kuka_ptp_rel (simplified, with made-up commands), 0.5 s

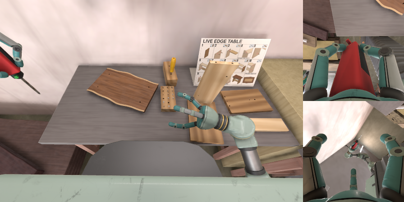R joints -9 27 2 130 -95 68 12, 350 -92 1102, 32 95 1, -95 32 -1, 134, tips 0 -75 147, 65 38 147, -65 37 147. L joints 141 70 -117 105 -119 135 -77, 385 433 1279, 1 0 -100, 50 -87 0, 39, tips 0 24 145, 22 -16 146, -29 -12 146. Torso joints 497. Base. Head 1 55. Camera 96 5 1522, 57 0 -82, 1 -100 0

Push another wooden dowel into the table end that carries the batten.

R: PTP_REL {A1 -0.06, A2 0.11, A3 0.26, A4 -0.29, A5 0.47, A6 0.17, A7 -0.41}
R: GRIP(134.6)
L: PTP_REL {A1 -0.17, A2 -0.32, A3 0.22, A4 0.13, A5 0.20, A6 -0.08, A7 0.47}
L: GRIP(24.5)
SET_base({forward -14.4, left 92.5, turn_left 0.01})
